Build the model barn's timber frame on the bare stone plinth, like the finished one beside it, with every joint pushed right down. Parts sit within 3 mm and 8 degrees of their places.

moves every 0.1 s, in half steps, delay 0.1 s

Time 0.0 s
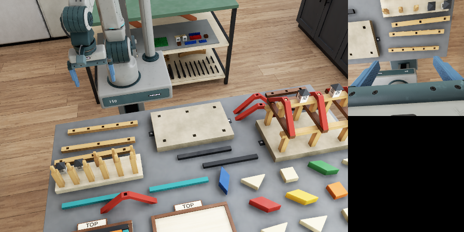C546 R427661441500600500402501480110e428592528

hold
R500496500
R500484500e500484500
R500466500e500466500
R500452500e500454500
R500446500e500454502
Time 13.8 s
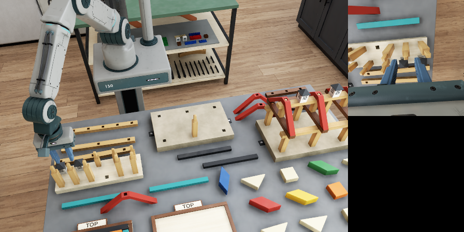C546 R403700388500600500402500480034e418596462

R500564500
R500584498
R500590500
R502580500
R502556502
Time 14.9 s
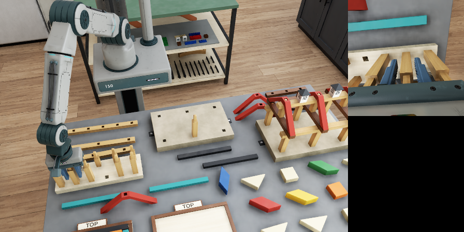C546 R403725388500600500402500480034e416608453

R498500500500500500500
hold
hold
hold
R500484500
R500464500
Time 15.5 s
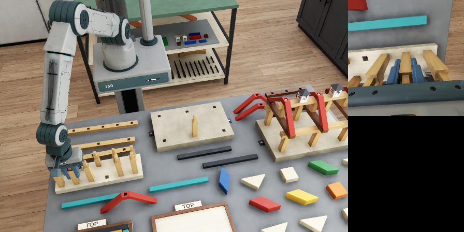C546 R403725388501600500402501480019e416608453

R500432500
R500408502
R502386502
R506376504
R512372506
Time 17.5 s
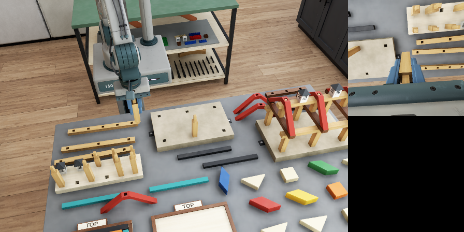C546 R462685429500600500402500480019e438575496

R606524574
R606522574
R606522572500500498500
R606522572
R606524572
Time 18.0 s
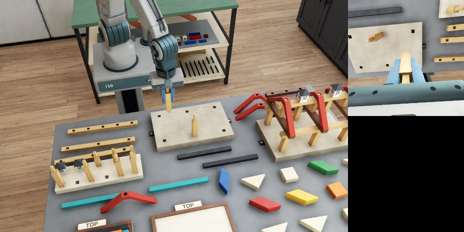C546 R490691448500600500402500480019e446574500

R608524572
R608522572
R606522572
R606522572
R602524570
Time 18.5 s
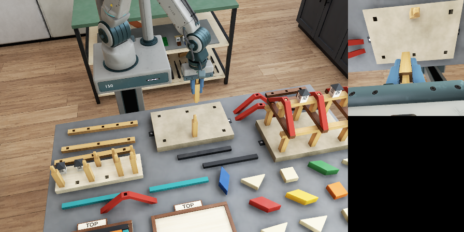C546 R517697467500600500402500480019e460578500

R592526564
R574530552502502498500
R546534532
R520534514
R506522504
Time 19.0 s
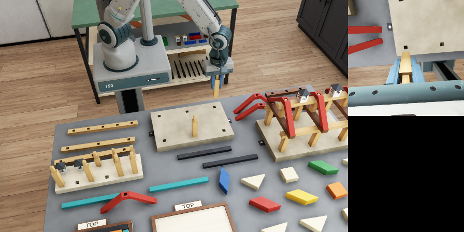C546 R536705480500600501402500481019e475585501

R500508500
hold
hold
hold
R498518500
R498538500
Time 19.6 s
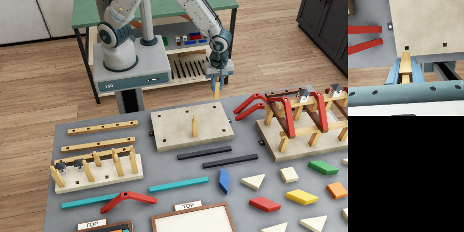C546 R536707480501600501402501481019e476586500

R498554500
R498558502
R498552502
R500542502
R500534500
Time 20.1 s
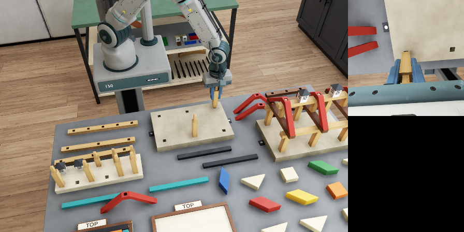C546 R536720481501600501402501481019e483592497

R500530500
R500524500
hold
R498516500500500500500
hold
R498514500
R500508500
R500502500500500500515
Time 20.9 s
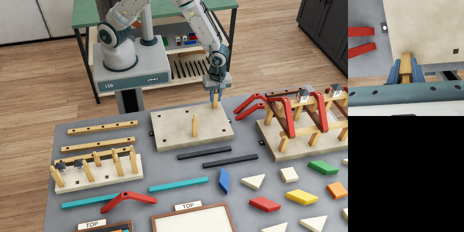C546 R536723481500600500402500481019e486594496

R500500500
hold
hold
R500496500
R500482500
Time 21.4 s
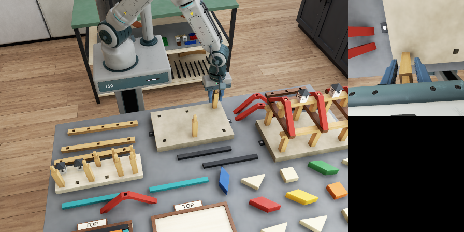C546 R536723481500600500402500481034e485594496

R500466500
R498450500
R500442500
R500438500
R500436500
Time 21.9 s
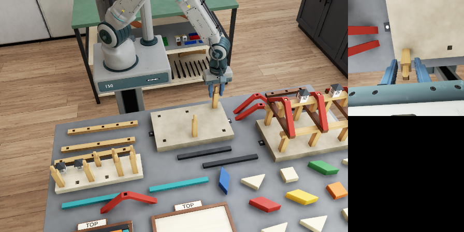C546 R536714481501600500402501481034e480589499

R496434496
R488436490
R464454470
R440474448
R418490426
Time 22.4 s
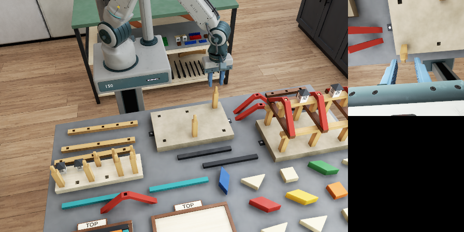C546 R533698478501600500402501481034e470582502

R406496414
R398500410
R396502410
R398502410
R398500408
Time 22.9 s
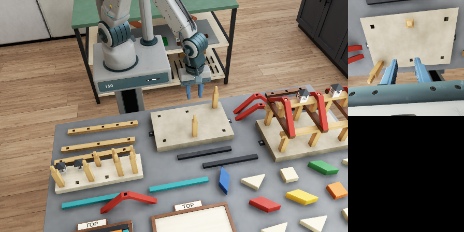C546 R509697457501600500402501481034e458579497

R398500408
R398502410
R400504410500498502500
R398504410
R398504410
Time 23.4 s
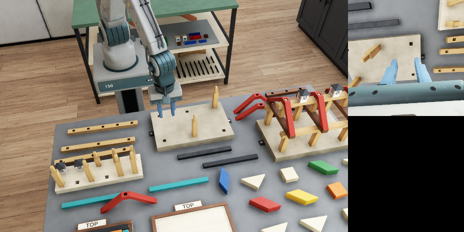C546 R483698433501600500402501480034e448580488

R398504410
R398504410
R400504412
R404504414498500500500
R410504420
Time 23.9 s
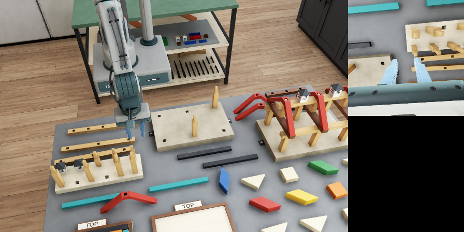C546 R457699410501600501402501480034e439585476

R432504440
R456504462
R480502484
hold
R500500500
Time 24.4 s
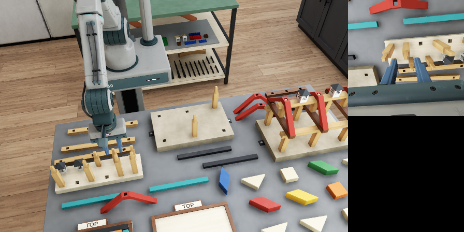C546 R442700396501600500402501480034e433591468

hold
R502502500
R502516500
R502534500
R500564500
R500586500
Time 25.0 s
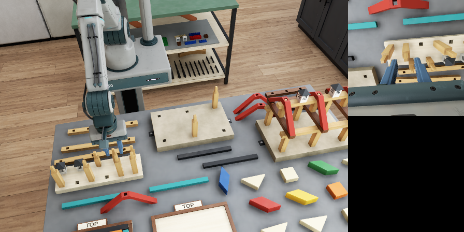C546 R442703396501600500402501480034e433592466

R500590500
R502578500
R502556502
R500534500
R500516500
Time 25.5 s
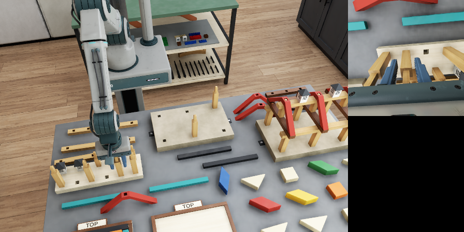C546 R442723396501600500402501480034e434601457

hold
hold
hold
R500498500500500500466
hold
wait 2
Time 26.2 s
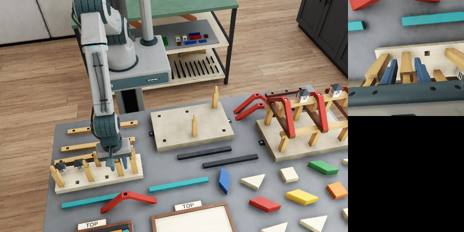C546 R442725396501600500402500480034e434602456

hold
hold
hold
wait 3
R500484500
R500464500
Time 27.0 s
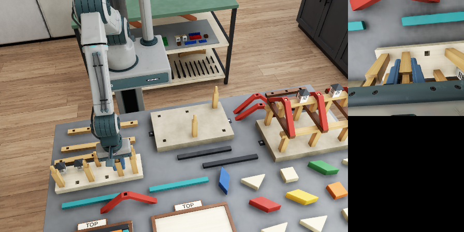C546 R442724396501600500402500480019e434602456

R500430500
R500400500
R502378500
R504370500
R510368502
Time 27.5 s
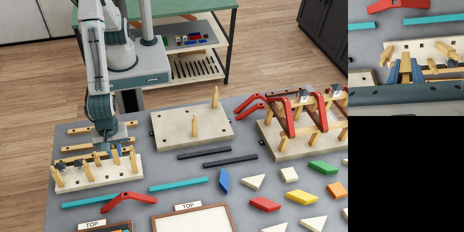C546 R443702396501600499402500480019e433593465

R516374504
R532400508
R552432510
R584468518
R610492526
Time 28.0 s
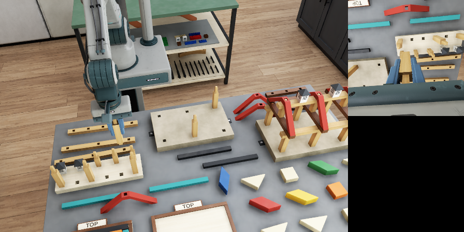C546 R451676398501600500402500480019e435584477

R624514536
R626526540
R624534544
R622534548
R620536552
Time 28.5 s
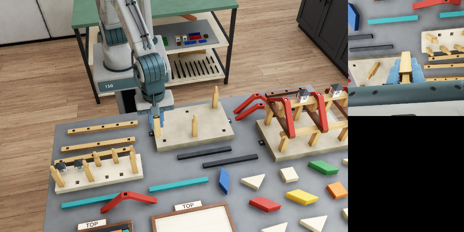C546 R483681408500600500402500480019e446584479

R618536556
R616536560
R614536564
R612536568
R610536570
